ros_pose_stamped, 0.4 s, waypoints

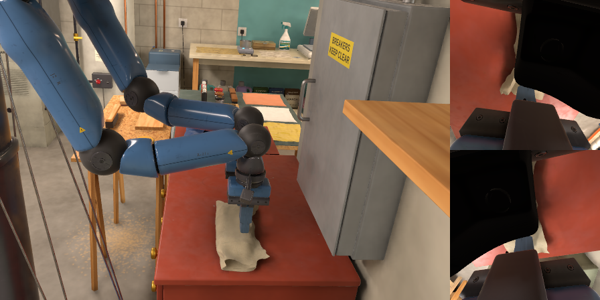R 540 -157 972, -1 0 -100, 100 1 -1, 0. L 541 -37 974, -1 0 -100, -100 1 1, 0. Base. Camera 417 -979 1530, 7 91 -40, 100 -5 6
right_pose: {position: {x: 0.5396, y: -0.1569, z: 0.9723}, orientation: {x: -0.705, y: -0.709, z: 0.003, w: 0.005}}
right_gripper: {position: 0.0000}
left_pose: {position: {x: 0.5407, y: -0.0366, z: 0.9740}, orientation: {x: 0.704, y: -0.710, z: -0.004, w: 0.001}}
left_gripper: {position: 0.0000}
base: {forward: 0.0000, left: 0.0000, turn_left: 0.000}

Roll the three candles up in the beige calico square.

right_pose: {position: {x: 0.5398, y: -0.1506, z: 0.9625}, orientation: {x: -0.705, y: -0.709, z: 0.002, w: 0.005}}
left_pose: {position: {x: 0.5400, y: -0.0435, z: 0.9633}, orientation: {x: 0.704, y: -0.710, z: -0.002, w: 0.002}}
base: {forward: -0.0001, left: 0.0000, turn_left: 0.000}
